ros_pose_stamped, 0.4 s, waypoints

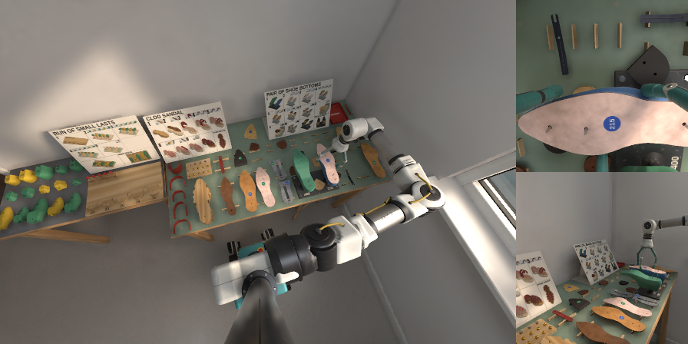R 430 -556 905, 4 4 -100, -83 56 -1, 107, tips 0 -60 200, 52 30 200, -52 30 200. Base. Camera 53 -30 1878, 39 -11 -91, -29 -96 -1
pose: {position: {x: 0.4296, y: -0.5558, z: 0.9054}, orientation: {x: -0.471, y: 0.882, z: 0.007, w: 0.028}}
gripper: {position: 0.1073}
thumb: {thumb_x: 0.0000, thumb_y: -0.0600, thumb_z: 0.1995}
index: {index_x: 0.0524, index_y: 0.0297, index_z: 0.1997}
middle: {middle_x: -0.0517, middle_y: 0.0303, middle_z: 0.1997}
base: {forward: 0.0000, left: 0.0000, turn_left: 0.000}

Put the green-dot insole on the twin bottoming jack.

pose: {position: {x: 0.4290, y: -0.5511, z: 0.9586}, orientation: {x: -0.475, y: 0.880, z: 0.005, w: 0.026}}
gripper: {position: 0.1129}
thumb: {thumb_x: 0.0000, thumb_y: -0.0630, thumb_z: 0.1995}
index: {index_x: 0.0544, index_y: 0.0317, index_z: 0.1997}
middle: {middle_x: -0.0547, middle_y: 0.0314, middle_z: 0.1997}
